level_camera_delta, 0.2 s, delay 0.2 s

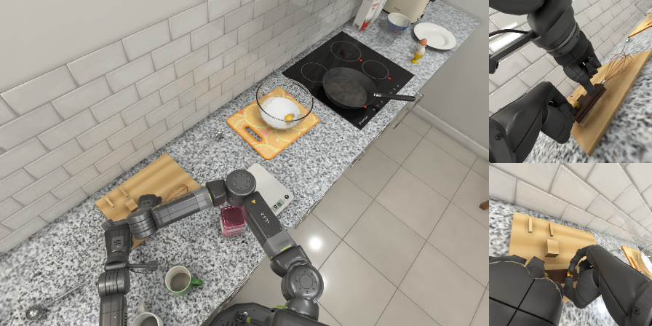R -245 998 372, 0 100 0, -18 0 98, 3, tips 19 34 106, 21 59 109, 7 45 63, -10 41 56, -22 41 51. L -299 991 313, -10 86 51, 18 52 -84, 0, tips 21 -44 80, 17 -51 125, 6 -44 75, -10 -40 66, -22 -38 60. Base. Camera 1046, 8 85 52, 100 -10 0

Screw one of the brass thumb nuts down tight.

R499501502499406499507t500495500i501507499m500499503r500500502l501500501 L500516500497500500500t500500500i500500499m500500500r500500501l500500500 B500500500
